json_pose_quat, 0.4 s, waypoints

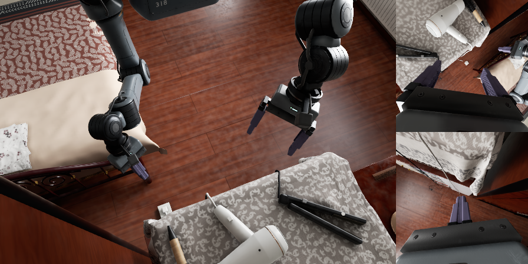R 497 -292 1245, 44 20 -87, 51 -86 6, 0. L 614 34 1501, 20 -40 -89, -74 -66 13, 94. Base. Camera 835 -226 2148, -41 14 -90, 35 94 -1
{"right": {"position": [0.497, -0.292, 1.245], "rotation": [0.038, -0.932, -0.263, -0.248], "gripper": 0.000}, "left": {"position": [0.614, 0.034, 1.501], "rotation": [0.149, 0.893, -0.386, 0.177], "gripper": 0.094}, "base": [0.000, 0.000, 0.000]}

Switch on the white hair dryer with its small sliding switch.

{"right": {"position": [0.542, -0.169, 1.332], "rotation": [0.053, -0.933, -0.200, -0.293]}, "left": {"position": [0.682, -0.010, 1.420], "rotation": [0.182, 0.799, -0.521, 0.239]}}
